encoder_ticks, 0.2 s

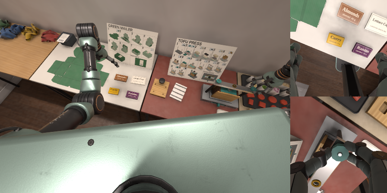R joints 10 64 47 63 -80 130, 357 -741 206, 0 -1 -100, -98 -21 0, 20, tips 0 -18 145, 12 17 146, -12 20 147. L joints 37 -6 76 -5 -113 92, 590 191 265, 0 0 -100, 0 -100 0, 126, tips 0 75 145, 12 -74 147, -12 -74 147. Torso joints 945. Base. Camera 114 -11 832, 39 -4 -92, -11 -99 0
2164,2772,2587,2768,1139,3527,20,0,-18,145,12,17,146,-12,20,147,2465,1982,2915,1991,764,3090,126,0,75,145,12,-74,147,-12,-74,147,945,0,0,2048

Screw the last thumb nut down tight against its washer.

2158,2776,2590,2779,1136,3581,5,0,14,127,12,-8,134,-12,-8,134,2463,1983,2918,1992,763,3089,126,0,75,145,12,-74,147,-12,-74,147,945,0,0,2048
